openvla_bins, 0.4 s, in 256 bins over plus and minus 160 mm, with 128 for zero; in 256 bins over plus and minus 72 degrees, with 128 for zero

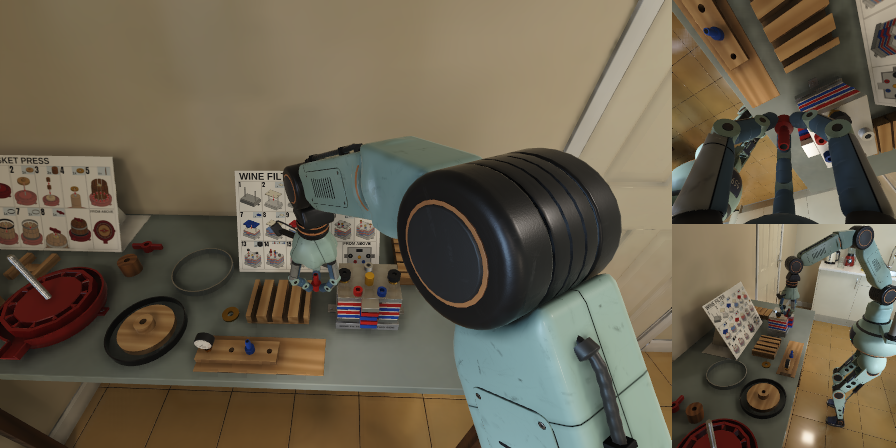R -43 127 674, 0 77 63, 86 -32 39, 16, tips 0 -16 146, 14 8 146, -14 8 146. Base. Head 1 40. Camera 1567, 0 -77 -64

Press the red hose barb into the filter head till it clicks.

188 120 144 128 130 130 2 128 128 128 128 128 128 128 128 128 128 128 128 128 128
